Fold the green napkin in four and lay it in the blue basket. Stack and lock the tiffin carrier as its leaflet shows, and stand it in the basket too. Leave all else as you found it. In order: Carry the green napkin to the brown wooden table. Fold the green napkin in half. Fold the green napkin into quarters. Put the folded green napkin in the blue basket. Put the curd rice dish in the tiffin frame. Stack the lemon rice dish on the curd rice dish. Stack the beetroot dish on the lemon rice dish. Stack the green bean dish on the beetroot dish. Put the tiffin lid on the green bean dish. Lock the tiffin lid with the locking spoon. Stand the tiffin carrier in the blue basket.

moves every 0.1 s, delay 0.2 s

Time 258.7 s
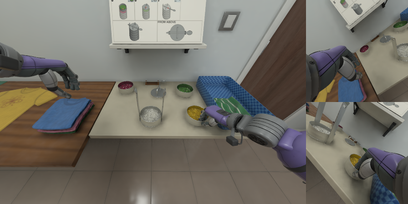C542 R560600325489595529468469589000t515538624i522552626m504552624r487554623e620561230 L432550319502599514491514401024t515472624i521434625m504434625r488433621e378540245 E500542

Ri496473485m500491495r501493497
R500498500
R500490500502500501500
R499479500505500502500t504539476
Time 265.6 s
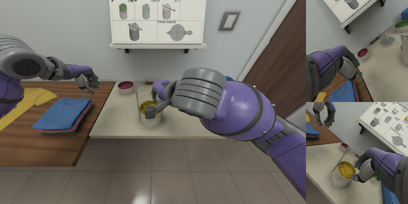C542 R509562320493596526475473593024t515527625i521566625m504566625r487567622e584560284 L438565344504598519482519403021t515471624i521435626m504435626r488435621e387554260 E500542

R551480502497504500500e536486480 L510525544504504499500
R553484498497504500500e538487473 L511526544504504500500
R554488497497505499500 L510526544504504500500
R554491498497505499500 L510526544504505500500
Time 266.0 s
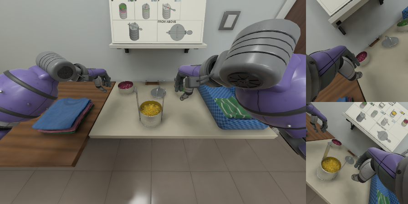C542 R531553321495598521481478596024t515527625i521566625m504566625r487567622e599554276 L443576363507597523476524406021t515471624i521435626m504435626r488435621e397560269 E500542

R555494499496505499500 L510526545504505499500
R554497499496504499500 L510525543504504499500
R552498498497504499500 L509523540504504500500
R541499497497504499500 L507518531503503500500
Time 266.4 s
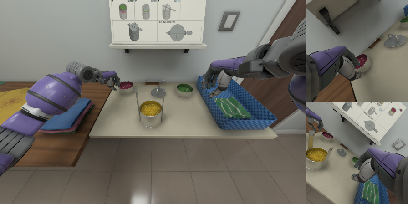C542 R554550320498599517488483598024t515527625i521566625m504566625r487567622e614549259 L448587382509596526470528409021t515471624i521435626m504435626r488435621e410563279 E500542

R529499497498503500500 L505513523503502500500
R513500499 L501506512
R504500499
R500500500
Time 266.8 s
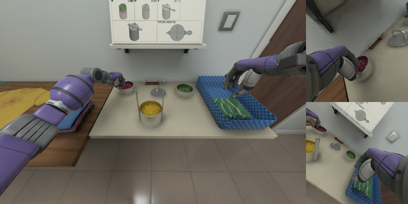C542 R567550319498599514491486599024t515527625i521566625m504566625r487567622e620545248 L450593392510595529467531411021t515471624i521435626m504435626r488435621e419562285 E500542

L500500500
hold
hold
L501507500500500499500
L501514500t500498501i500504500m500503500r500502500
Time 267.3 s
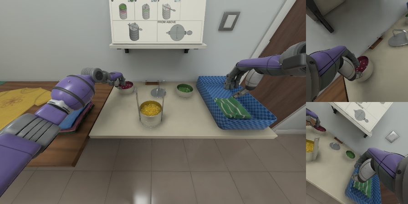C542 R567550319499599514491486599024t515527625i521566625m504566625r487567622e620545248 L450593392510595529467531411021t515471624i521435626m504435626r488435621e419562285 E500542

L501518500t500496501i500506500m500506500r500504500
L501516500t500495500i500506500r500504500
L500510499t500494500i500506500m500506500r500504500
Lt500494500i500506500m500506500r500504500
